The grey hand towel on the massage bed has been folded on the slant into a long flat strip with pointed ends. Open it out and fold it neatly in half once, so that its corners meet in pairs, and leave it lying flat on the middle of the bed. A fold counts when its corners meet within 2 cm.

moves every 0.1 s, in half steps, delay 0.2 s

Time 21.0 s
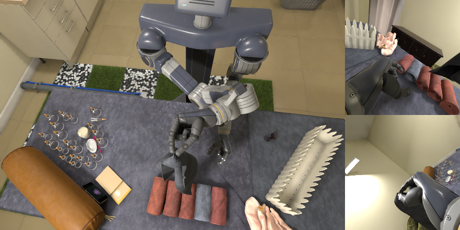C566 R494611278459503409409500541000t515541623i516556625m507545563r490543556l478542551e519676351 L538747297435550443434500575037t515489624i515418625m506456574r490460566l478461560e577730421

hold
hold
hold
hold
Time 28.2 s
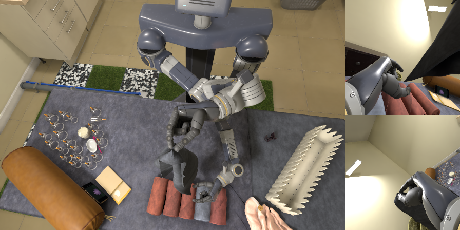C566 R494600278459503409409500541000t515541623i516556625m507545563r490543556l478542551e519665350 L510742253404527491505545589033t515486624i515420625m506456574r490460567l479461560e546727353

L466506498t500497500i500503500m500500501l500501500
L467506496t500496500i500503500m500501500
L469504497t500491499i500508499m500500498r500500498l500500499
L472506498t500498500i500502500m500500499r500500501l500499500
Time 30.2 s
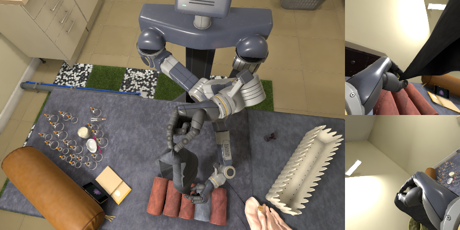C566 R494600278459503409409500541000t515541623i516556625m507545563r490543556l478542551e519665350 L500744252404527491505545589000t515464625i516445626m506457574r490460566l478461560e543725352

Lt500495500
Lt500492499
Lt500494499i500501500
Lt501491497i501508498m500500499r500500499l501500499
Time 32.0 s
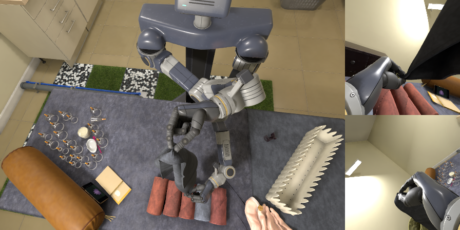C566 R494600278459503409409500541000t515541623i516556625m507545563r490543556l478542551e519665350 L500744252404527491505545589000t512455623i521451625m506456564r490459557l479459552e543725352

hold
hold
hold
hold
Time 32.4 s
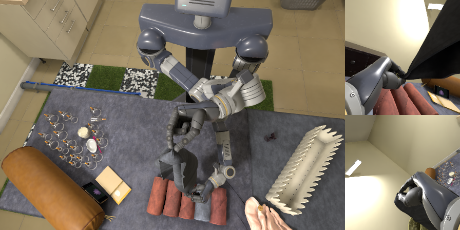C566 R494600278459503409409500541000t515541623i516556625m507545563r490543556l478542551e519665350 L500744252404527491505545589000t512455623i521451625m506455563r490457556l478458551e543725352

hold
hold
hold
hold
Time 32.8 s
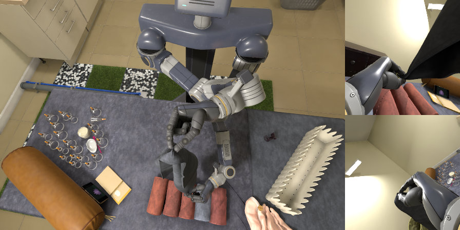C566 R494600278459503409409500541000t515541623i516556625m507545563r490543556l478542551e519665350 L500744252404527491505545589000t512455623i521451625m506455563r490457556l478458551e543725352

hold
hold
hold
hold
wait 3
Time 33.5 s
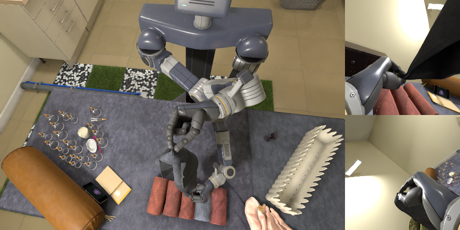C566 R494600278459503409409500541000t515541623i516556625m507545563r490543556l478542551e519665350 L500744252404527491505545589000t512455623i521451625m506455563r490457556l478458551e543725352

hold
R475510506496498498500 L509484509503500499500
R450520508493496497500 L520464514506500501500
R428532513491496496500 L528446521508498502500
R412540514489494495500e483560494 L537432526512498503500
R403544515489494495500e479564497 L541420530514498504500
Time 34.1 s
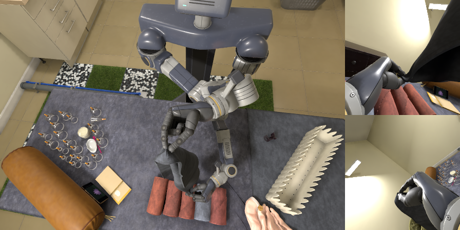C566 R489602278461501408408502539000t515541623i516556625m507545563r490543556l478542551e518670350 L503740253404527492505543590000t512455623i521451625m506455563r490457556l478458551e543727354

R404548513488492497500e475562497 L540414532514496504500
R407552510488492497500e471562500 L536408536514496504500e501506518
R414556509488492497500e471560502 L531404538515496507500e496500509
R424558507489490499500e469560505 L522404539515496505500
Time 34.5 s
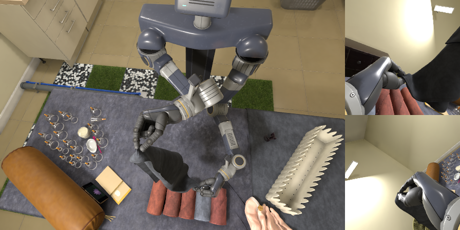C566 R470611280466495406406508534000t515541623i516556625m507545563r490543556l478542551e514685349 L511723259404526492501535594000t512455623i521451625m506455563r490457556l478458551e545731362

R435560503492490503500e468562512 L515404540515494505500
R441562499492490503500 L510402544517494506500
R446564497492490503500 L510402546520494505500
R447568495494490504500 L511404549520492505500
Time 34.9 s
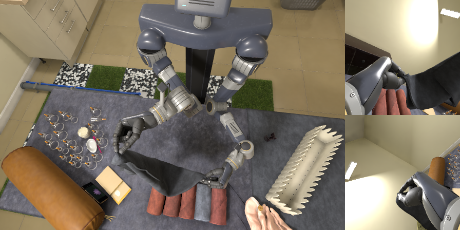C566 R453623281473488404404510526000t515541623i516556625m507545563r490543556l478542551e507700351 L516702267403524491496524597000t511455623i521451625m506455563r490457556l478458551e544731364

R449570492494490504500 L511404549520492505500
R451570491494490504500 L509404548522492506500e461456442
R455570492495490506500 L510404546520492505500e457442432
R458568492495488506500 L508402545518492504500
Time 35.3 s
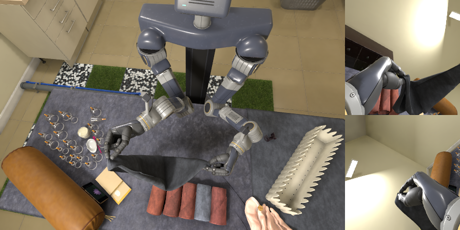C566 R442637279481482403402508517000t515541623i517556625m507545563r490543556l478542551e498714357 L519680277403523488490509599000t511455623i521452625m506455563r490457556l478458551e540727359

R462564491496486505500 L509402544517490506500
R468560492496486505500 L508400541515490505500
R472556494497486505500 L506400536514492504500
R480544495499484506500 L505406527506494505500e518418422
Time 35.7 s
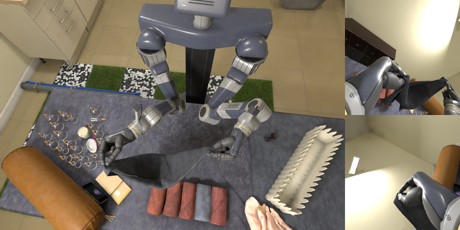C566 R433652277491478403400505508000t515541623i517555625m507545563r490543556l478542551e487725366 L521658287404521484482494598000t511455623i521452625m506455563r490457556l478458551e532714345

R490532498499484506500 L504416520502496505500e583452415
R498526499500482504500 L502420514502496505500e609454416
R503524499504478506500 L497412512499494506500e585430431
R506522501507474510500 L490400513497494507500e556412446
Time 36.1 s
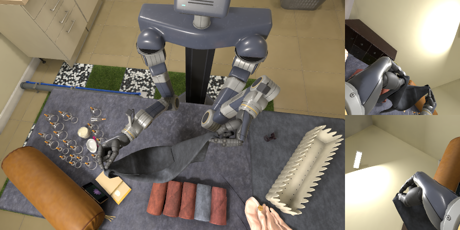C566 R428661275504476403400500496000t515541623i517555624m507545563r490543556l478542551e479732373 L521637292404519479477488596000t511454623i521452625m506455563r490457556l478458551e537698328

R513522501508472510500 L480398515496494509500e543408458
R520520500511468509500 L474402514494492513500e543412469
R527518499515466511500 L472410513494492513500e520420481
R532514497515468511500 L472418513493492515500e492426494
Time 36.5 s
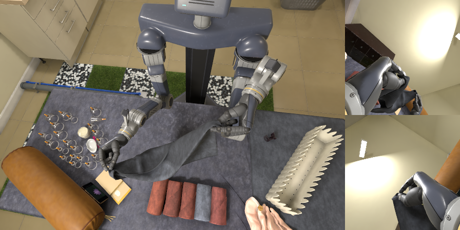C566 R431667275526482405403494475000t515541623i517555624m507545563r490543556l478542551e467735379 L518613295405513473472488595000t511454623i521452625m506455563r490457556l478458551e554677314

R537510497515468511500 L467424514491492514500
R538508498516468512500 L465430515491494514500
R540508499516468512500 L466434513491494514500
R543506498516468512500 L464438512491492514500
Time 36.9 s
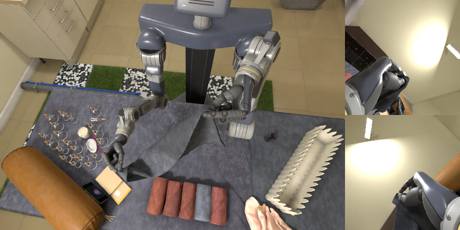C566 R438670274546494412411491454000t515541623i517555624m507545563r490543556l478542551e462735379 L512597296406504467467489594000t511454623i521452625m506455563r490457556l478458551e552666313

R546504497518468513500 L464442512490492513500
R547504498518470513500 L464446512489494515500
R551502499516470512500 L465450510487494514500e482472510
R552502497516470512500 L465452510488494512500e480476510
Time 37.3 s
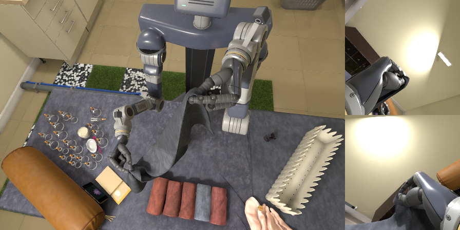C566 R448672274566510425426491433000t515541623i517555624m507545563r490543556l478542551e457732373 L504582298408493462463492593000t511454623i521453625m506455563r490457556l478458551e546657315

R552500497517470510500 L466456511488494512500e471478515
R547500499516474509500 L469462510489494510500e474482514
R541500501512478508500 L474470508491494509500
R535500501510482507500 L481478507492496507500
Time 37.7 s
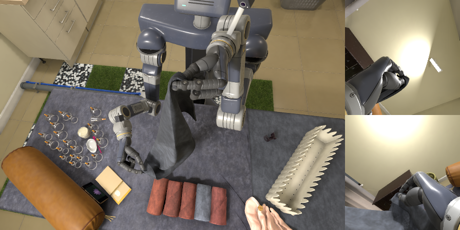C566 R459673274579525444444495417000t515541623i517555624m507545563r490543556l478542551e453728365 L496571300411481459459496591000t511454623i521453624m506455563r490457556l478458551e541653318

R529498500508486506500 L488482508493498506500
R520500500505492504500 L493488506496498505500
R508500502501496503500
L501500503
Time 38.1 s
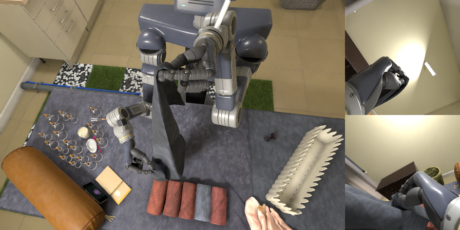C566 R467673274585533458456500410000t515541623i517555624m507545563r490543556l478542551e451723359 L491565301413474458456500590000t511454623i521453624m506455563r490457556l478458551e538651319

R501500503500500500500
hold
hold
hold
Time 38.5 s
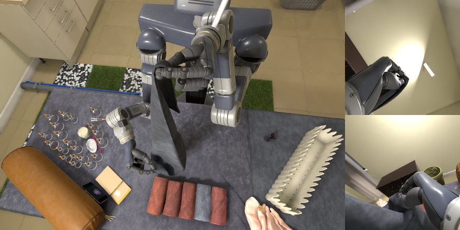C566 R468673274585534460458500409000t515541623i517555624m507545563r490543556l478542551e451723359 L490564301414473458456500590000t511454623i521453624m506455563r490457556l478458551e537650320

R504502500 L505502503
R507502499
hold
hold
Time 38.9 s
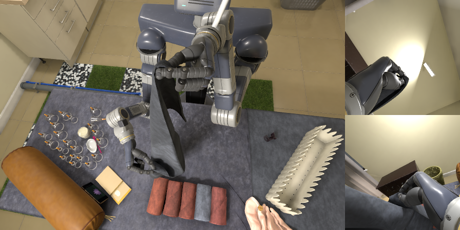C566 R468673274585534460458500409000t515541623i517555624m507545563r490543556l478542551e451723359 L490564301414473458456500590000t511454623i521453624m506455563r490457556l478458551e537650320

L503500503
hold
hold
hold
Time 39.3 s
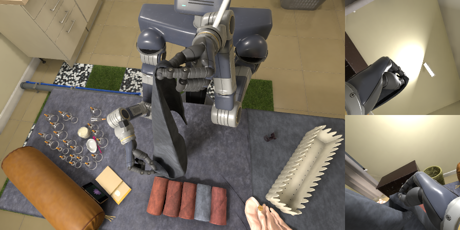C566 R469673274585534460458500409000t515541623i517555624m507545563r490543556l478542551e451723359 L491564301414473458456500590000t511454623i521453624m506455563r490457556l478458551e537650320

hold
hold
hold
hold
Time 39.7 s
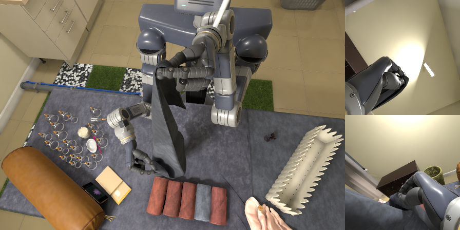C566 R469673274585534460458500409000t515541623i517555624m507545563r490543556l478542551e451723359 L491564301414473458456500590000t511454623i521453624m506455563r490457556l478458551e537650320

hold
hold
hold
hold
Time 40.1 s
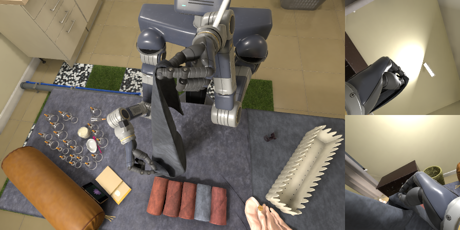C566 R469673274585534460458500409000t515541623i517555624m507545563r490543556l478542551e451723359 L491564301414473458456500590000t511454623i521453624m506455563r490457556l478458551e537650320

hold
hold
hold
hold
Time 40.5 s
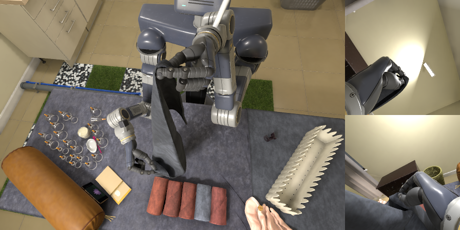C566 R469673274585534460458500409000t515541623i517555624m507545563r490543556l478542551e451723359 L491564301414473458456500590000t511454623i521453624m506455563r490457556l478458551e537650320

hold
hold
hold
hold
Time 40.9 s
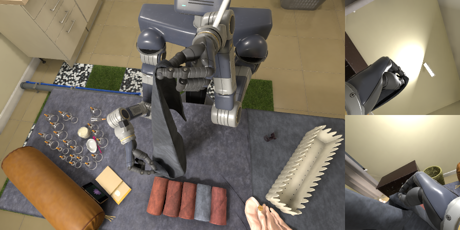C566 R469673274585534460458500409000t515541623i517555624m507545563r490543556l478542551e451723359 L491564301414473458456500590000t511454623i521453624m506455563r490457556l478458551e537650320

hold
hold
hold
hold
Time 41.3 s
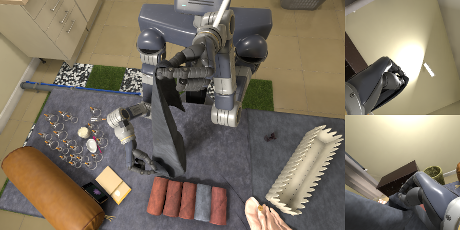C566 R469673274585534460458500409000t515541623i517555624m507545563r490543556l478542551e451723359 L491564301414473458456500590000t511454623i521453624m506455563r490457556l478458551e537650320

hold
hold
hold
hold
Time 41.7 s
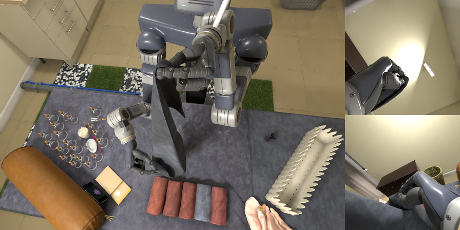C566 R469673274585534460458500409000t515541623i517555624m507545563r490543556l478542551e451723359 L491564301414473458456500590000t511454623i521453624m506455563r490457556l478458551e537650320

hold
hold
hold
hold
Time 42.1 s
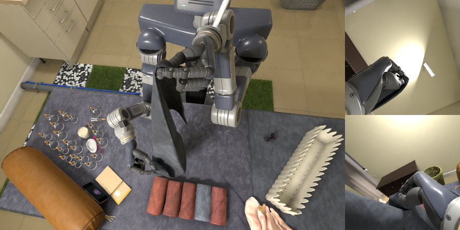C566 R469673274585534460458500409000t515541623i517555624m507545563r490543556l478542551e451723359 L491564301414473458456500590000t511454623i521453624m506455563r490457556l478458551e537650320

hold
hold
hold
hold
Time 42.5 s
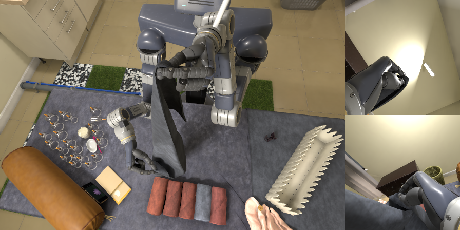C566 R469673274585534460458500409000t515541623i517555624m507545563r490543556l478542551e451723359 L491564301414473458456500590000t511454623i521453624m506455563r490457556l478458551e537650320

hold
hold
hold
hold
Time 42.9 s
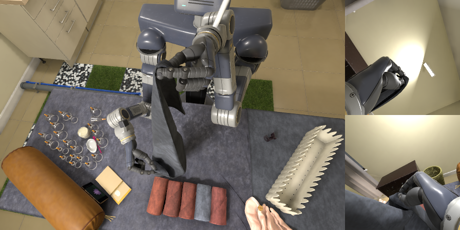C566 R469673274585534460458500409000t515541623i517555624m507545563r490543556l478542551e451723359 L491564301414473458456500590000t511454623i521453624m506455563r490457556l478458551e537650320

hold
hold
hold
hold
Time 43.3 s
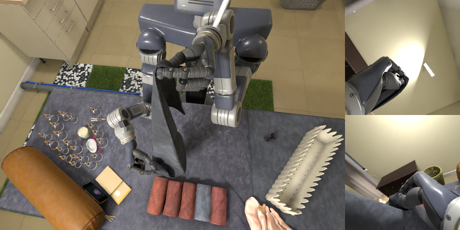C566 R469673274585534460458500409000t515541623i517555624m507545563r490543556l478542551e451723359 L491564301414473458456500590000t511454623i521453624m506455563r490457556l478458551e537650320

hold
hold
hold
hold
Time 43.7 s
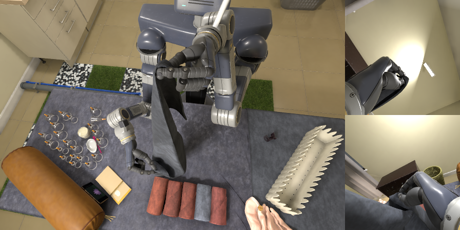C566 R469673274585534460458500409000t515541623i517555624m507545563r490543556l478542551e451723359 L491564301414473458456500590000t511454623i521453624m506455563r490457556l478458551e537650320

hold
hold
hold
hold
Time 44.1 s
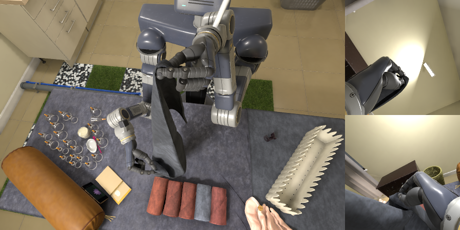C566 R469673274585534460458500409000t515541623i517555624m507545563r490543556l478542551e451723359 L491564301414473458456500590000t511454623i521453624m506455563r490457556l478458551e537650320

hold
hold
hold
hold
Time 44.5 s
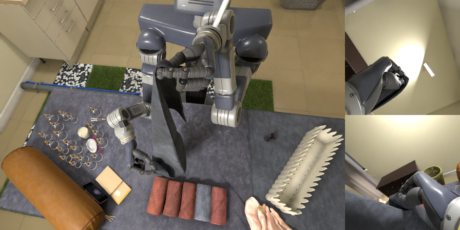C566 R469673274585534460458500409000t515541623i517555624m507545563r490543556l478542551e451723359 L491564301414473458456500590000t511454623i521453624m506455563r490457556l478458551e537650320

hold
hold
hold
hold
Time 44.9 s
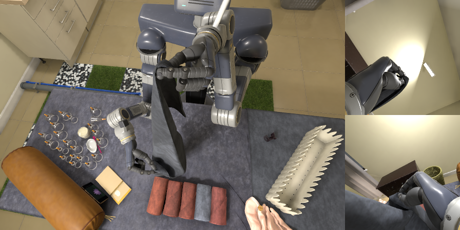C566 R469673274585534460458500409000t515541623i517555624m507545563r490543556l478542551e451723359 L491564301414473458456500590000t511454623i521453624m506455563r490457556l478458551e537650320

hold
hold
R501522512
R502544521501502503500
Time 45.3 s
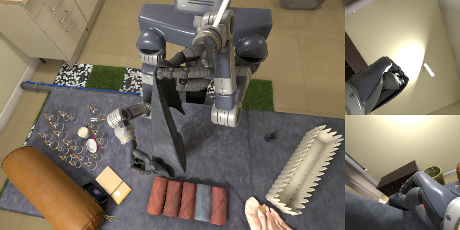C566 R469673274585534460458500409000t515541623i517555624m507545563r490543556l478542551e451723359 L491564301414473458456500590000t511454623i521453624m506455563r490457556l478458551e537650320

R501558527503502503500
R501564527503502503500
R500568529500502504500
R500568529500502504500
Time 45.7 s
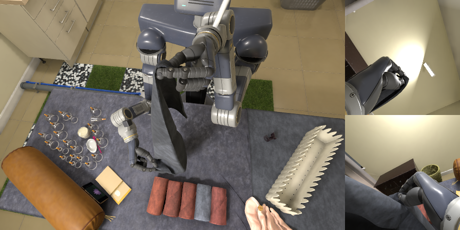C566 R469682278584536460457500410000t515541623i517555624m507545563r490543556l478542551e453728365 L491564301414473458456500590000t511454623i521453624m506455563r490457556l478458551e537650320

R500566529503502503500
R501564527503502503500
R503554523
R502540519501500503500
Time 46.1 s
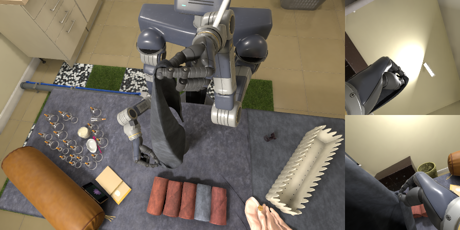C566 R468697284582539459455500411000t515541623i517555624m507545563r490543556l478542551e457734378 L491564301414473458456500590000t511454623i521453624m506455563r490457556l478458551e537650320

R502522510
R501508503
hold
hold
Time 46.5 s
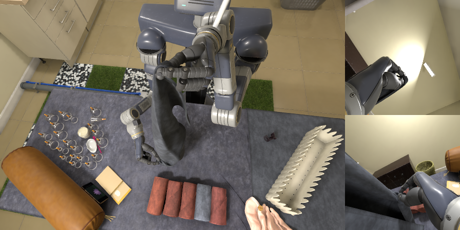C566 R468704286581540458455500411000t515541623i517555624m507545563r490543556l478542551e460737387 L491564301414473458456500590000t510454623i521453624m506455563r490457556l478458551e537650320

hold
hold
hold
hold
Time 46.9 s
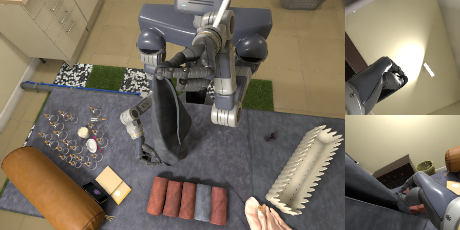C566 R468704286582541459455500411000t515541623i517555624m507545563r490543556l478542551e460737386 L491564301414473458456500590000t510454623i521453624m506455563r490457556l478458551e537650320

hold
hold
hold
hold
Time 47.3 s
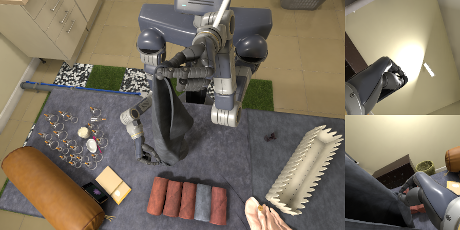C566 R468704286582541459455500411000t515541623i517555624m507545563r490543556l478542551e460737386 L491564301414473458456500590000t510454623i521453624m506455563r490457556l478458551e537650320

hold
hold
hold
hold
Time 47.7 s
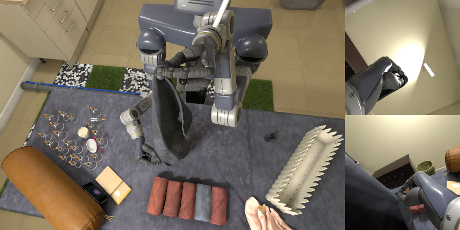C566 R468704286582541459455500411000t515541623i517555624m507545563r490543556l478542551e460737386 L491564301414473458456500590000t510454623i521453624m506455563r490457556l478458551e537650320

hold
hold
hold
hold
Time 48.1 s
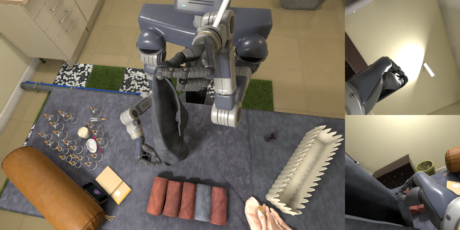C566 R468704286582541459455500411000t515541623i517555624m507545563r490543556l478542551e460737386 L491564301414473458456500590000t510454623i521453624m506455563r490457556l478458551e537650320

hold
hold
hold
hold
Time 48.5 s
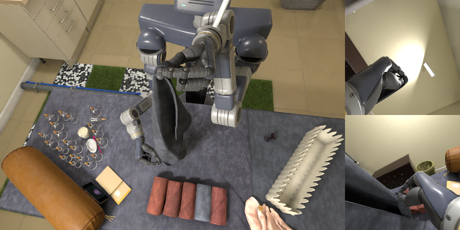C566 R468704286582541459455500411000t515541623i517555624m507545563r490543556l478542551e460737386 L491564301414473458456500590000t510454623i521453624m506455563r490457556l478458551e537650320

hold
hold
hold
hold
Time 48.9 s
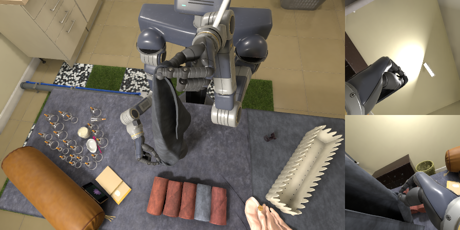C566 R468704286582541459455500411000t515541623i517555624m507545563r490543556l478542551e460737386 L491564301414473458456500590000t510454623i521453624m506455563r490457556l478458551e537650320

hold
hold
hold
hold
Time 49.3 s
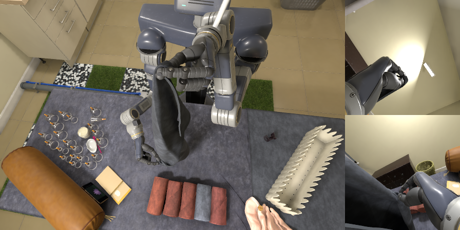C566 R468704286582541459455500411000t515541623i517555624m507545563r490543556l478542551e460737386 L491564301414473458456500590000t510454623i521453624m506455563r490457556l478458551e537650320

hold
hold
hold
hold
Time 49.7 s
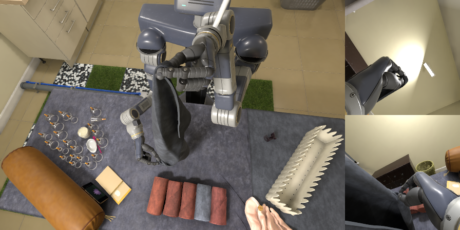C566 R468704286582541459455500411000t515541623i517555624m507545563r490543556l478542551e460737386 L491564301414473458456500590000t510454623i521453624m506455563r490457556l478458551e537650320

hold
hold
hold
hold
